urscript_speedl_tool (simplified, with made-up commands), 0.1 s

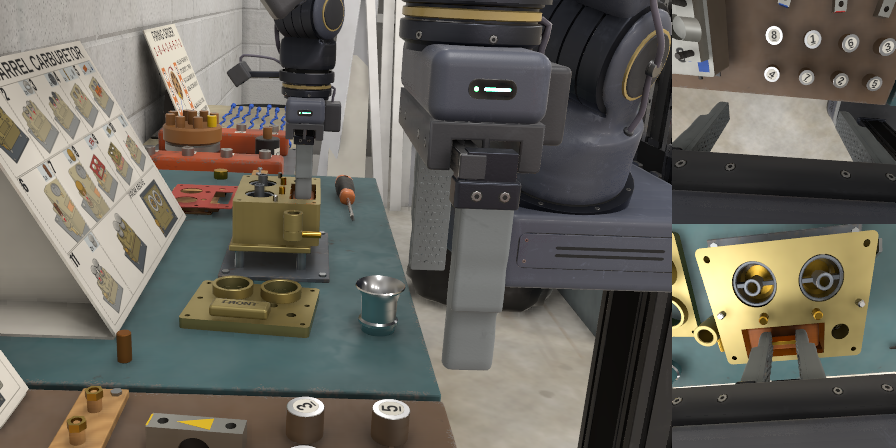R -32 247 957, 0 100 0, -2 0 100, 23. L 62 140 351, 0 100 0, -3 0 100, 110. Base. Camera 1128, 1 30 96, 100 -5 0

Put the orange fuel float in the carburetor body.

right: speedl(in_tool([0.000, 0.000, 0.000, 0.00, 0.00, 0.00]), a=5)
right: rq_move(214)
left: speedl(in_tool([0.000, 0.000, 0.000, 0.00, 0.00, 0.00]), a=5)
left: rq_move(0)
set_base([0.000, 0.000, 0.00])
